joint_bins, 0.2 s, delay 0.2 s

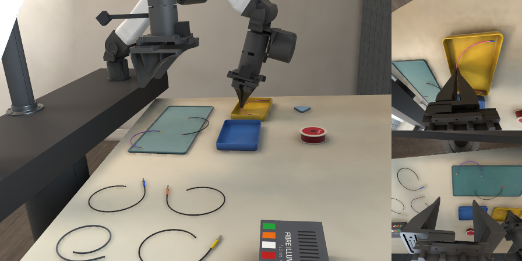R joints 46 31 72 78 91 48, 300 -12 166, 1 -3 -100, 5 100 -3, 75. L joints 7 47 80 67 81 -85, 439 266 21, -26 -13 -96, 97 -4 -25, 2. Camera 661 -813 380, -30 88 -36, 95 29 -7

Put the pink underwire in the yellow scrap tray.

128 128 128 128 128 128 255 128 128 128 129 128 128 21
